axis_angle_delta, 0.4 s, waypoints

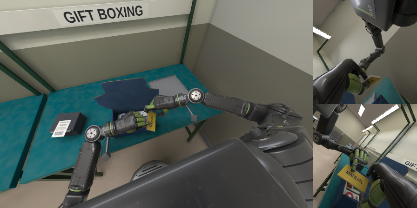R 353 -99 131, 16 55 -82, 21 79 57, 33, tips 15 13 109, 15 79 109, 6 43 73, -10 40 62, -21 39 58. L 306 -64 140, 6 -86 -51, 20 51 -84, 0, tips 15 -37 124, 17 -53 125, 6 -45 63, -10 -43 56, -22 -42 51. Base. Head -20 53. Camera 90 -27 585, 56 -21 -80, -35 -94 0

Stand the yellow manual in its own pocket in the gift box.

right position: -0.2 -3.4 2.7; gripper: 3.4; thumb: 0.0 0.0 -0.1; index: 0.0 0.0 0.0; middle: 0.0 0.0 0.2; ring: 0.0 0.0 0.3; little: 0.0 0.0 0.2
left position: 1.0 1.7 -0.3; rotation: 0.94 -0.19 0.27 3.8; thumb: 0.1 -1.0 -0.3; index: 0.1 1.0 -0.4; middle: 0.0 0.0 0.0; ring: 0.0 0.0 0.0; little: 0.0 0.0 0.0
base: -0.1 0.1 0.0
